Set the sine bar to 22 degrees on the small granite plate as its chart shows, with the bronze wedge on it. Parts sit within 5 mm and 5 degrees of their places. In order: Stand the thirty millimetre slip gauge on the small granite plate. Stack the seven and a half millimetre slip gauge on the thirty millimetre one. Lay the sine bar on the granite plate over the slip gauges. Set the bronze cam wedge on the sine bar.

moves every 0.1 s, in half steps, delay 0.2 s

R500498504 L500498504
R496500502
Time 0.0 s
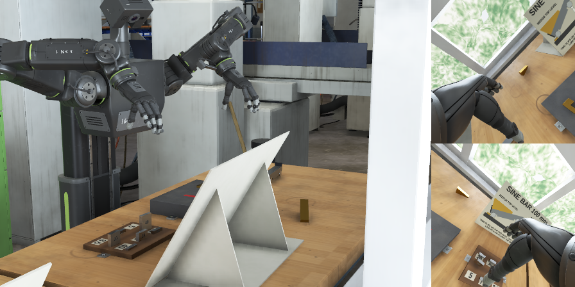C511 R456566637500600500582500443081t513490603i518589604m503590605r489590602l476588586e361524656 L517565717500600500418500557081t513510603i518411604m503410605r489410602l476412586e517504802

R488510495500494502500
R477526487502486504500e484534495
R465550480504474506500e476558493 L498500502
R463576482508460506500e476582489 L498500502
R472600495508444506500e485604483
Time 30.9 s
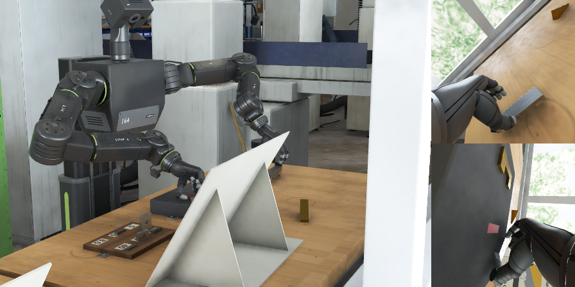C511 R487620662518570431597500525030t513510591i513569591m505536562r491534555l482533550e394576646 L547614758500600499408500539044t512489604i518433606m503432605r490432602l477431592e525544840

R498498500
hold
hold
hold
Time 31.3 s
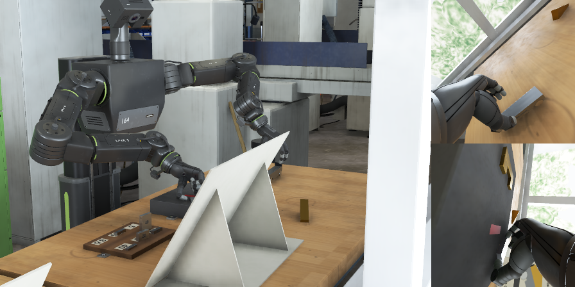C511 R487621662518570431597500525030t511510591i513569591m505536562r491534555l482533550e394577646 L547614758500600499408500539044t512489604i518433606m503432605r490432602l477431592e525544840

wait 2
Rt501504500i500497500
Rt501506500i500495500
hold
Ri501495500
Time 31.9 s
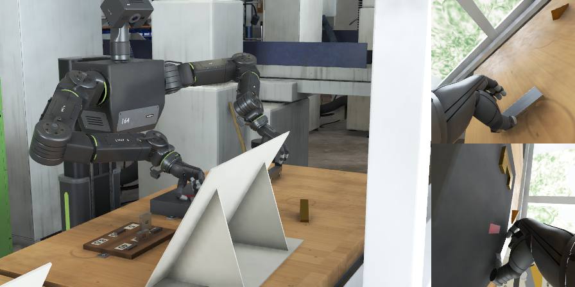C511 R487620662518570431597500525029t513511591i513569591m505536562r491534555l482533550e394577646 L547614758500600499408500539044t512489604i518433606m503432605r490432602l477431592e525544840

Rt501502500i501495500
Ri501495500
Rt500497500i500497500
Rt500500499i500498499l501500499
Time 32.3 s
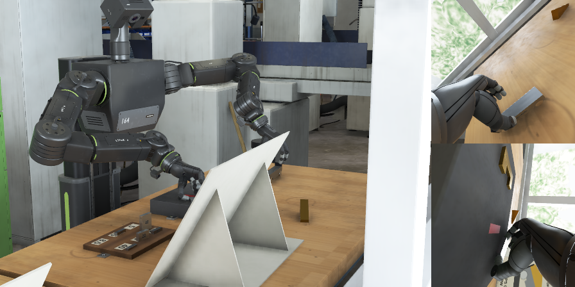C511 R487620662518570431597500525021t513516591i514562591m505536562r491534555l482533550e394577646 L547614758500600499408500539044t512489604i518433606m503432605r490432602l477431592e525544840

Rt500503499i500496499m500500498r500500498l501500498
Rt500503499i500499499m500500497
R498496500502500500500t500503500i500498500r500500497l500500498
R498484500m500500497l500500498
R498474500506502502500r500500498
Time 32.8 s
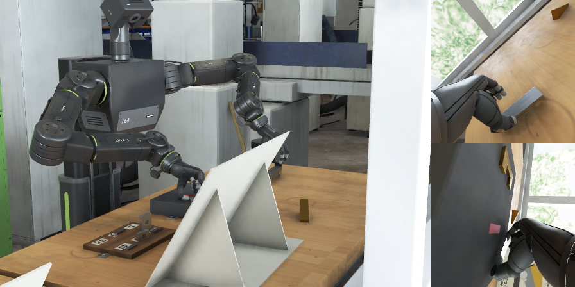C511 R487620662518570431597500525020t513516590i514560591m505536560r491534554l482533549e394577646 L547614758500600499408500539044t512489604i518433606m503432605r490432602l477431592e525544840

R500468502516508503500r500501498l500501499
R500468504528514505500
R500472506536518506500i501496499m500500499l500501499
R498476506542520508500t500502499r500501499
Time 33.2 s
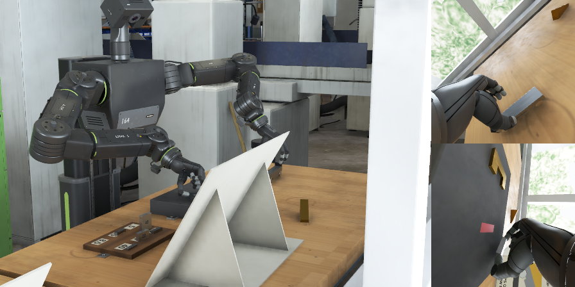C511 R487617662516574434597500523020t513516591i514561592m505536558r492534551l482533547e394575646 L547614758500600499408500539044t512489604i518433606m503432605r490432602l477431592e525544840

R498480508544520506500t500503499i501495498m500501498r500501498l500500498
R496482508544522506500t500504499l500501498
R496482508544522504500i500494498m500500498r500500498
R496484510544522502500t500505498m500500498r500501498l500501499
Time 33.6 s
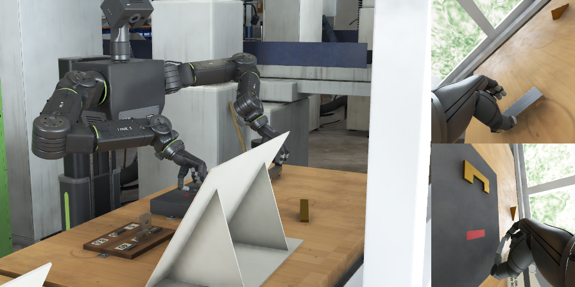C511 R486614663506587451599500512019t513517591i514560592m505537556r492535550l482534545e395573645 L547614758500600499408500539044t512489604i518433606m503432605r490432602l477431592e525544840

R496486510546522500500i501494498m500500498l500500499
R496488510546522500500
R496490508544522498500m500501499r500500499
R496490508544520498500
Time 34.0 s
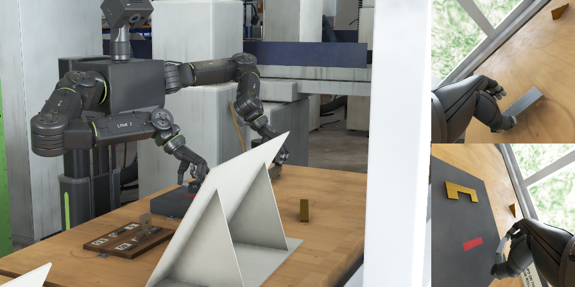C511 R486612665500596473600500500019t513517591i514560591m505537554r492536548l482535544e394571644 L547614758500600499408500539044t512489604i518433606m503432605r490432602l477431592e525544840

R494492508544520496500
R494492508544522494500
R494492510544522492500
R492494510544522492500
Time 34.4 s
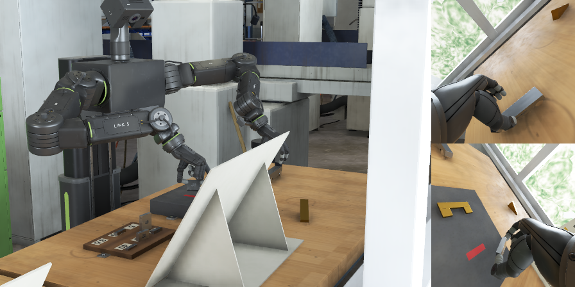C511 R485611667500600498599500489019t513517591i514560591m505538553r492536547l481535543e392570644 L547614758500600499408500539044t512489604i518433606m503432605r490432602l477431592e525544840

R492494510542522490500
R492494510542522490500
R491494512543522488500
R491496512543520486500e466492505
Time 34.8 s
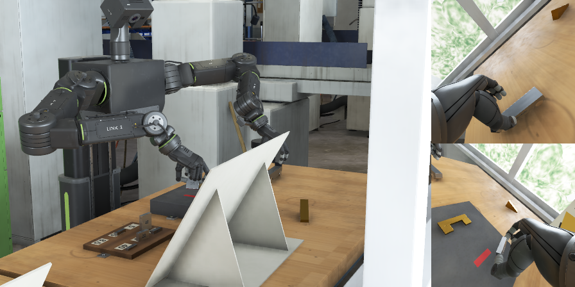C511 R484610670505598521597500476019t513517591i514560591m505538553r492536547l481535543e387570645 L547614758500600499408500539044t512489604i518433606m503432605r490432602l477431592e525544840

R491498514543520484500
R491500514543520484500
R489502516541522484500
R489506514541522482500
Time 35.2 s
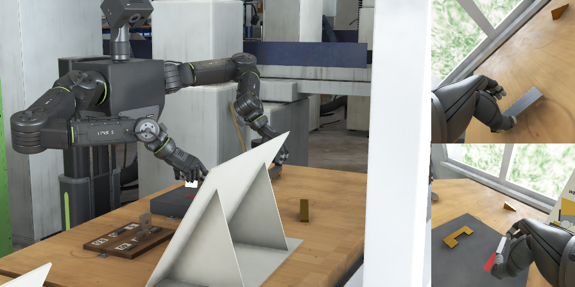C511 R484610672516589542594499465019t513517591i514560591m505538553r492536547l481535543e382569645 L547614758500600499408500539044t512489604i518433606m503432605r490432602l477431592e525544840

R489510512537520482500
R492516508533516483500
R494522506523512489500
R496526504
